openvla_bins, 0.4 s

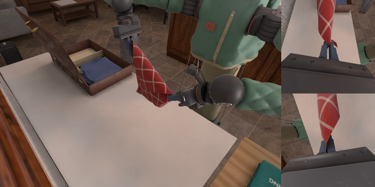R -37 -175 730, 18 85 49, -73 45 -52, 2. L 123 15 642, -53 11 84, 80 -25 54, 7. Base. Camera 736, 1 -74 -67

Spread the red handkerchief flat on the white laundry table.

127 110 110 157 111 148 0 119 141 156 164 116 116 16 128 128 128
